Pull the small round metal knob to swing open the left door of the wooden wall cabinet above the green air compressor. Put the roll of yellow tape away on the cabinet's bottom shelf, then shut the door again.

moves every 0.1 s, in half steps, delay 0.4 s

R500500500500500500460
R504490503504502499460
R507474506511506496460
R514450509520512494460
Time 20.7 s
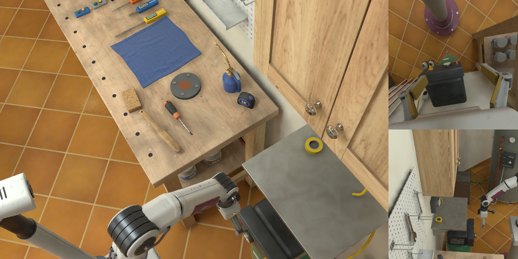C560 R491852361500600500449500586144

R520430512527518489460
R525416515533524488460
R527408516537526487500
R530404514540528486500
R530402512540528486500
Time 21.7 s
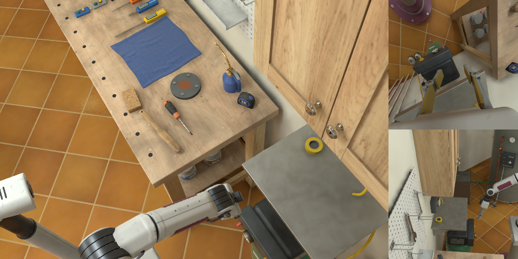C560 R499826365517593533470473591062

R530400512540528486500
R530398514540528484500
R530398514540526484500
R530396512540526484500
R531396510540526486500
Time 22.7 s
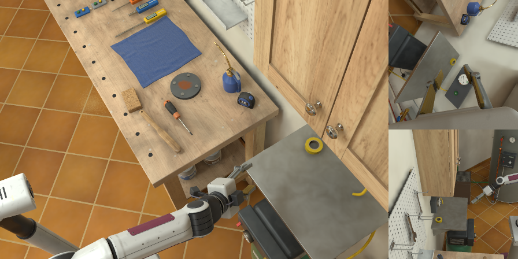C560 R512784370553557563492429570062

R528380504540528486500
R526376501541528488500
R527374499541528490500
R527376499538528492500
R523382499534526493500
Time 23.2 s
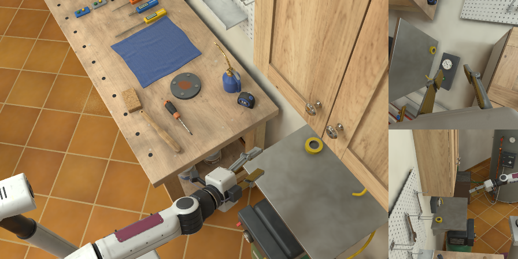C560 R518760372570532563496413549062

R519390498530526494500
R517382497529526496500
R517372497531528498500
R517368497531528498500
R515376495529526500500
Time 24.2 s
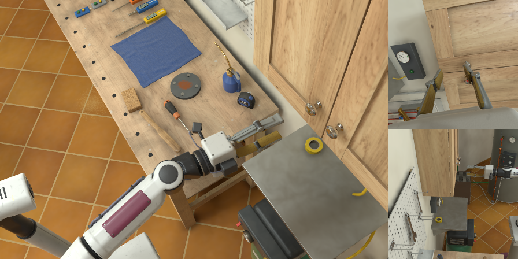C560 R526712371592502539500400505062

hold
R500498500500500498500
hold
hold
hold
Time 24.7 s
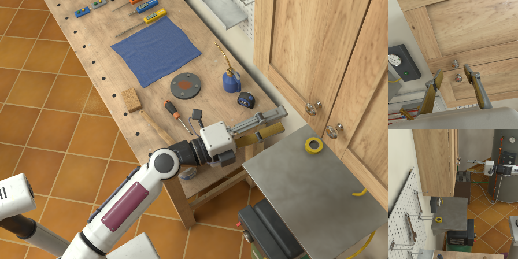C560 R527705370594501535501400500062

R520498504
R541496510
R562496517
R571496521
R570496518
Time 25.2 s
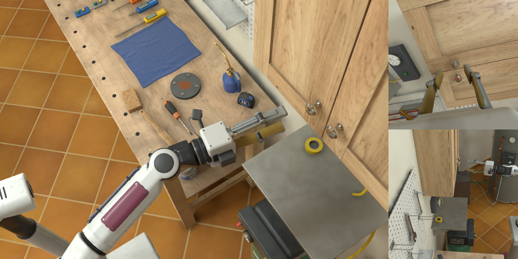C560 R527705371594500535500400500062

R563496519
R550498514
R538498514
R525500509
hold
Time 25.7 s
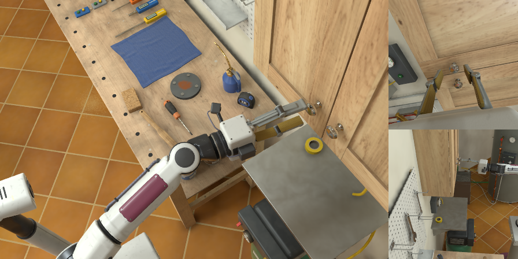C560 R541704374594500535500400500062

R504500501
hold
hold
hold
R500500500500500500460
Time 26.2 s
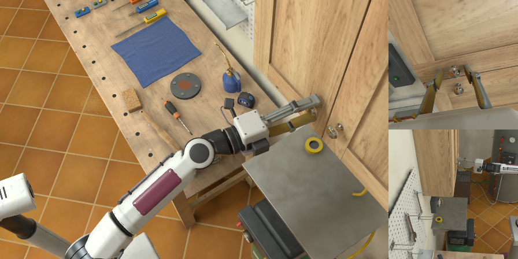C560 R546704376594500535500400500062

R500500500500500500460
R500500500500500500460
R500500500500500500463
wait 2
R496504499
R489504496
R477504491
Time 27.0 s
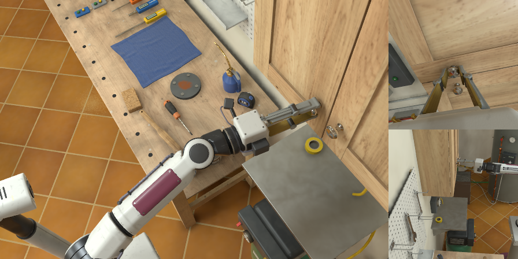C560 R546703376594500535500400500033

R464504486
R449504481500502500500
R435504478
R419504477500502502500
R404504480500500502500
R391504486500502502500
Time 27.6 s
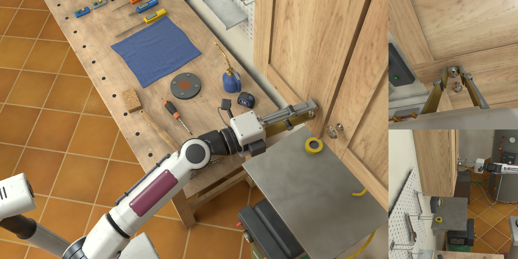C560 R543703374594500534500400500033

R379504492
R373504502500502500500
R369504512
R372504525500500500500
R374504535500498502500
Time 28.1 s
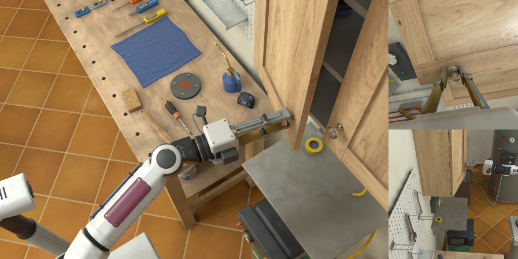C560 R524703369595500531500400500033

R381504545500500502500
R382504555
R389504565500498502500
R393504574500498502500
R404504578
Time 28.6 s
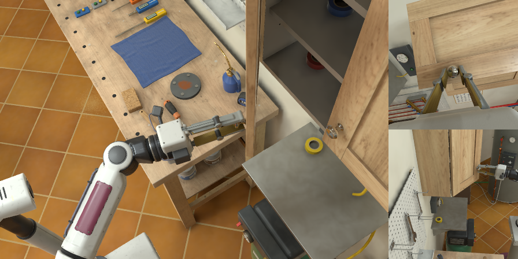C560 R498703372596499527499400500033

R419504577500498500500
R437504569500498500500
R455504558
R470504545
R486504528500498500500
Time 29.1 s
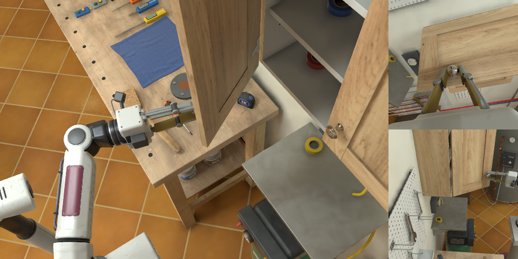C560 R475703384597500525500400500033

R496504518
hold
hold
R502500500500500500500
hold
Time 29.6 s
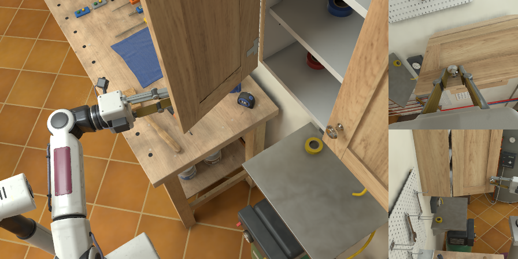C560 R466703392597500524500400500033

R502500500
hold
R500500500
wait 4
R500500500500500500540
R500500500500500500540
R500500500500500500540
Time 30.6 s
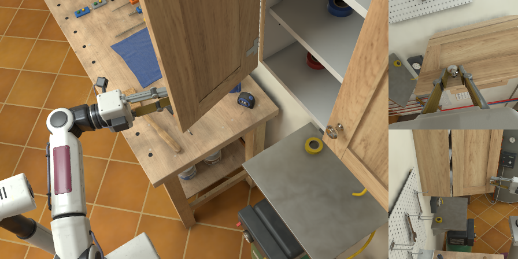C560 R466703393597500524500400500033

R500500500500500500540
R500500500500500500540
R500500500500500500540
R500500500500500500522
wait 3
R492502500
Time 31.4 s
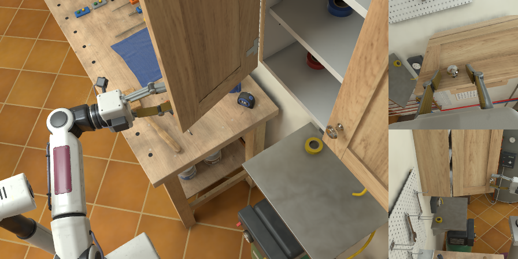C560 R466703393597499524500400500077

R478502499500498502500
R456504497
R430502492
R419520487504500503500
R417550485513500507500
R439588488522498511500
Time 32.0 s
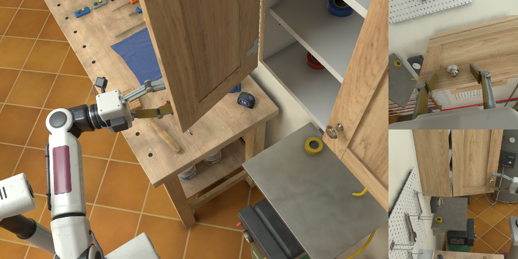C560 R464704393597500525500400500095

R469616494530498514500
R496632499535498517500
R512640502537500520500
R524640505536500522500
R535638507536500524500
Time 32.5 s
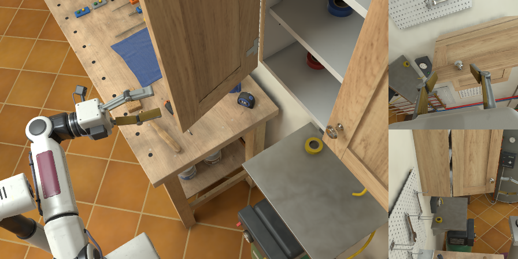C560 R449713390596501526504400492095

R549630508536500524500
R563624511536500524500
R574616515536500524500
R586610518534500521500
R594602519534502521500
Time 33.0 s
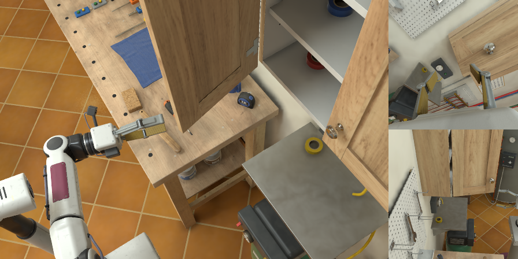C560 R453741391596507528516407466095

R602596521532502521500
R606588522530502521500
R609584524529502520500
R613580525529502520500
R615578526529502518500
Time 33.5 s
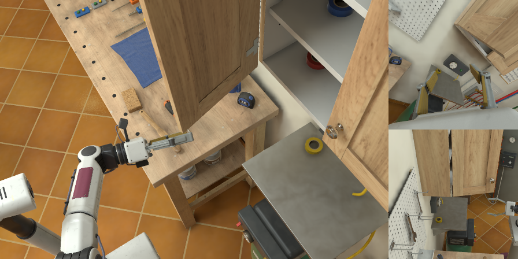C560 R470764394594513530529422444095

R616576524529502518500
R616576524529502518500
R616576524529504518500
R615576526529504518500
R615576526529504518500
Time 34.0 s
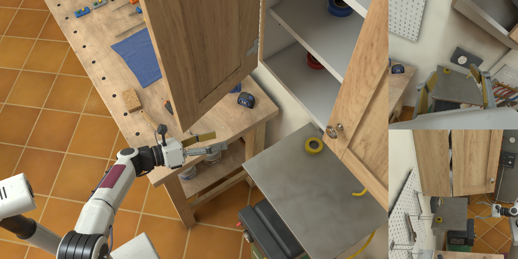C560 R493782399593520531537441429095

R615574526529504518500
R615574526527506518500
R617574526527506518500
R617574526527506518500
R617574526527506518500
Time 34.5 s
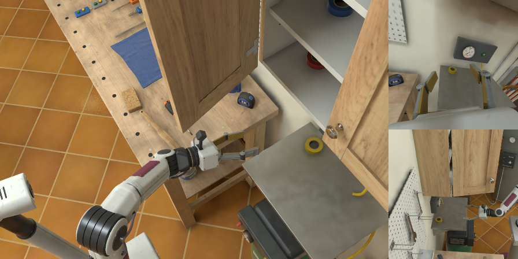C560 R517798404591525533541462417095

R609572524527506518500
R601566523523506515500
R586554520520504512500
R568540516516502509500
R547526512511502506500
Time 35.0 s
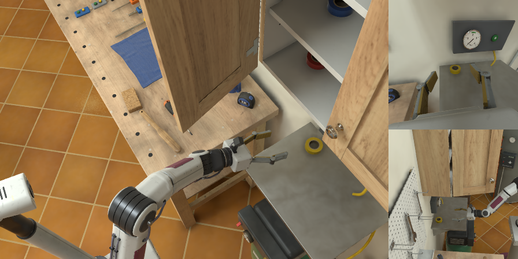C560 R541814409589531534540485410095

R525514507
hold
hold
hold
R515506507
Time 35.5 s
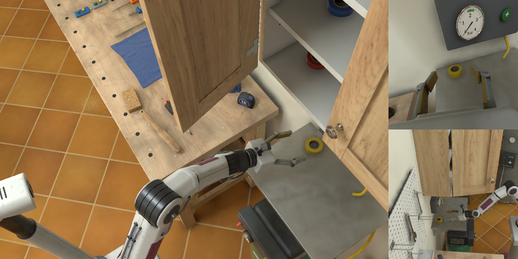C560 R556824412587534536538499408095

R530516512
R549528520
R558534524
R560540525
R554542523
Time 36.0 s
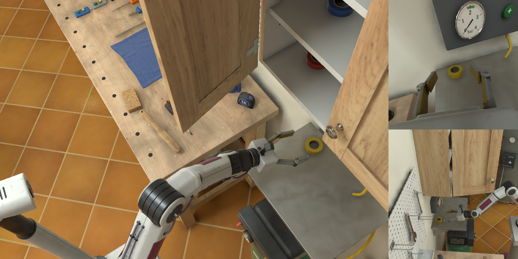C560 R558825413587534536538500408095

R545540519
R536538515
R528532512
R521528508
R513518505
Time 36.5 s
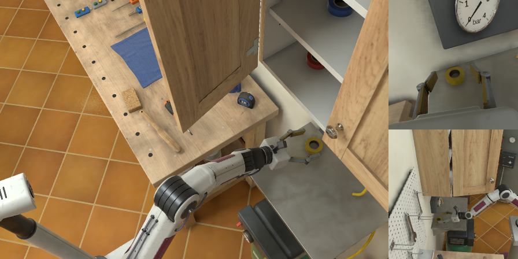C560 R570833418587534536538500407095

hold
hold
hold
R500500500500500500460
R500500500500500500460
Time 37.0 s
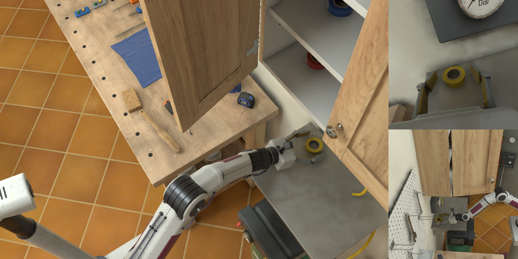C560 R574838419587534536538500408095

R500500500500500500460
R500500500500500500460
R498500500500500500477
hold
R496498499
R485486493
R469468481
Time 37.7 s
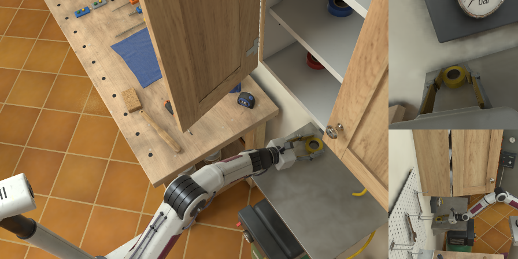C560 R574838419587534536538500408060

R449442469
R435420460
R428400455
R430388451500500500500
R435380450
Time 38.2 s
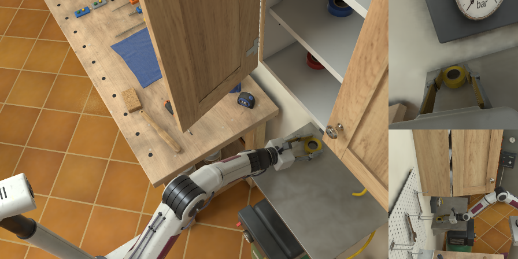C560 R571835418587534536538500408060

R438378453500498500500
R440374453
R442374455500498500500
R442372455
R442374455500498500500
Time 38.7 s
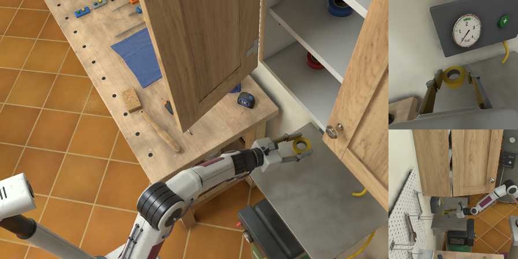C560 R557814408587533536539500408060

R446372456
R449370459500498498500
R457370463
R462370466
R470370469
